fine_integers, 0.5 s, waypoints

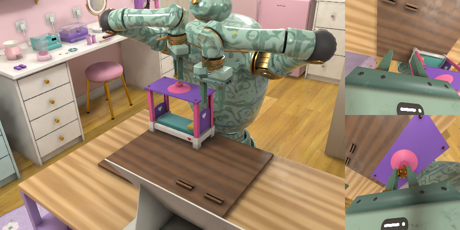R 343 -10 1034, 1 1 -100, -57 -82 -2, 23. L 446 200 1022, 0 0 -100, 1 -100 0, 50. Base. Camera 1234 686 1501, -67 -56 -49, -61 79 -5
34347,-1004,103390,-29795,9378,-131,2329,44596,19999,102203,31414,188,3,4968,0,0,0

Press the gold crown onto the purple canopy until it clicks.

33797,-1283,103145,-29796,9462,-15,0,44626,20020,102190,31397,131,-28,4968,1,-32,1
